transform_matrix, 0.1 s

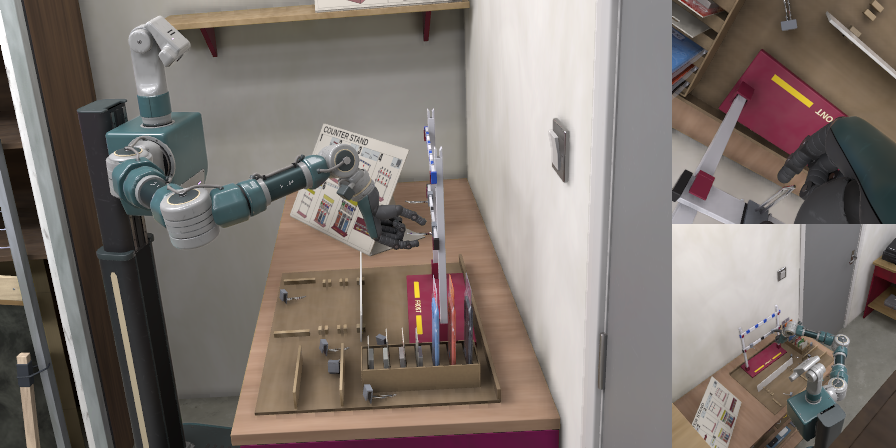R 701 -148 244, 92 24 -32, -32 -1 -95, 21, tips 15 22 124, 15 72 126, 7 44 74, -10 41 65, -21 40 59. Base. Camera 1059 -1730 903, -30 88 -36, 95 29 -8
matrix: 0.230 -0.325 0.918 0.701 -0.971 -0.005 0.241 -0.148 -0.073 -0.946 -0.316 0.244; gripper: 0.021; thumb: 0.015 0.022 0.124; index: 0.015 0.072 0.126; middle: 0.007 0.044 0.074; ring: -0.010 0.041 0.065; little: -0.021 0.040 0.059
base: 0.000 0.000 0.000

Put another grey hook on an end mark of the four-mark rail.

matrix: 0.229 -0.325 0.918 0.699 -0.971 -0.005 0.241 -0.149 -0.074 -0.946 -0.317 0.245; ring: -0.010 0.040 0.066; little: -0.022 0.040 0.058
